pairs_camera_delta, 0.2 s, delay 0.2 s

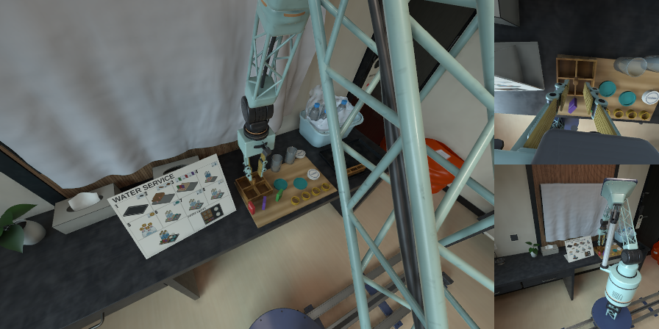R 36 39 870, 1 65 76, 92 -30 24, 40. Base. Camera 820, 0 -65 -76

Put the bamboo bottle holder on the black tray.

position x=-1 y=+2 z=+3 rotation rx=-0.3 ry=-0.6 rz=+0.6 grip=+1 | base forward=+0 left=+0 turn_left=+0.0
